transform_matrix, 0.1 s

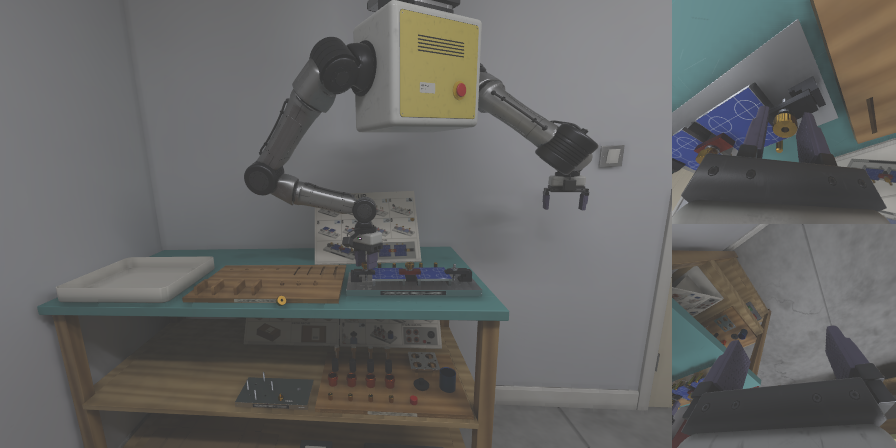R -119 -560 1037, 1 0 -100, -76 -65 -1, 94. L 99 115 901, 0 0 -100, 97 26 0, 37. Base. Camera -714 638 1228, 87 -45 -20, -47 -88 -4
right matrix: 0.648 -0.761 0.006 -0.119 -0.761 -0.648 0.003 -0.560 0.002 -0.006 -1.000 1.037; gripper: 0.094
left matrix: -0.256 0.967 -0.001 0.099 0.967 0.256 -0.002 0.115 -0.002 -0.001 -1.000 0.901; gripper: 0.037
base: 0.000 0.000 0.000

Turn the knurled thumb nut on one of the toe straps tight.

right matrix: 0.647 -0.763 0.005 -0.119 -0.763 -0.647 0.005 -0.560 0.000 -0.007 -1.000 1.037
left matrix: -0.600 0.800 0.000 0.098 0.800 0.600 -0.002 0.115 -0.002 -0.001 -1.000 0.901
